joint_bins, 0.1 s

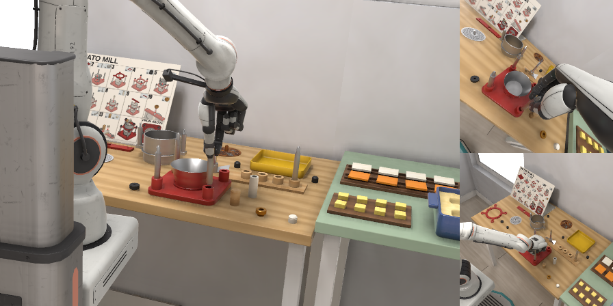R joints 39 -6 131 38 37 -84, 480 -203 151, 3 0 -100, 100 0 3, 4, tips 22 54 176, 34 80 178, 9 79 178, -14 61 79, -31 59 72. Torso joints 486. Base. Camera -944 -441 596, 95 13 -30, 16 -98 8

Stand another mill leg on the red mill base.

128 129 129 130 127 126 0 128 128 128 128 128 128 128 128 128 128 128 128 128 128 128 128 128 128 128
